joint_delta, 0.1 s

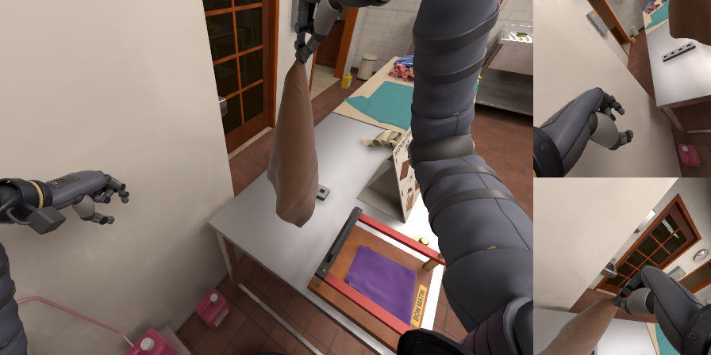R joints 80 34 -20 114 58 -109 30, 517 -189 585, 36 12 -93, 88 29 37, 0, tips 15 41 125, 17 51 126, 6 45 62, -10 43 56, -22 42 51. L joints 28 27 2 128 49 -102 0, 487 221 318, 15 -9 -98, -85 50 -17, 20, tips 15 -22 124, 15 -72 126, 6 -43 74, -10 -40 66, -21 -39 59. Torso joints 802. Base. Head -15 45. Camera 127 -20 696, 68 -18 -71, -26 -97 0

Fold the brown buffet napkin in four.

R501499498499499500500500t501514495i502487495m500500500r500500500l501499500 L500500500500500501500499t500500500i500500500m500500500r500500500l500500500 B500500499 E501500
